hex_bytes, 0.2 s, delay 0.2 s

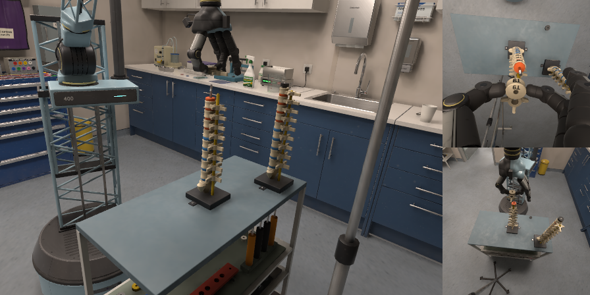R -24 113 917, 5 100 -1, 63 -3 78, 32, tips 0 -29 158, 30 95 176, 0 26 160, -30 94 176. Camera 557, 2 36 93, 100 -6 0

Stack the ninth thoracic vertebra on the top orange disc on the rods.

809805851806813802E34800800800800800800800800800800800800
